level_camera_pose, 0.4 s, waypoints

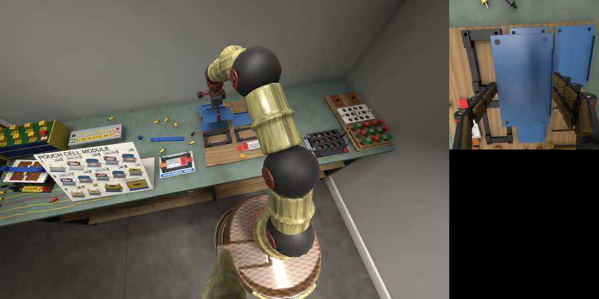R -41 804 636, 0 100 1, -20 -1 98, 93. Camera 942, 0 89 45, 100 0 0
R490701409500600501480499598093

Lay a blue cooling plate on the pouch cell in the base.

R463699380500600500479500598084
